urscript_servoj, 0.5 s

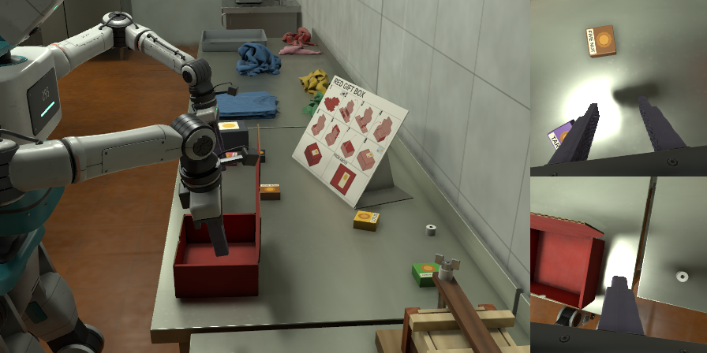R joints 108 60 -107 95 -72 72 -148, 511 -279 180, 14 28 -95, 2 -96 -28, 0. L joints 113 56 -123 105 90 -64 45, 504 303 117, 22 -2 -98, -3 -100 1, 60. Torso joints 364. Base. Camera 541 -1266 750, 5 92 -40, 100 -6 -1
servoj([1.8830, 1.0508, -1.8730, 1.6610, -1.2519, 1.2535, -2.5861]) # right
rq_move(255) # right
servoj([1.9729, 0.9859, -2.1544, 1.8274, 1.5745, -1.1191, 0.7771]) # left
rq_move(135) # left
set_torso([0.364])
set_base([0.000, 0.000, 0.0000])

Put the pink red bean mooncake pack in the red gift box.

servoj([1.8900, 1.0549, -1.8689, 1.6543, -1.2506, 1.2702, -2.5922]) # right
servoj([1.9468, 1.1774, -2.1165, 1.5999, 1.6346, -1.1868, 0.3560]) # left
rq_move(123) # left
set_base([0.000, 0.000, 0.0002])
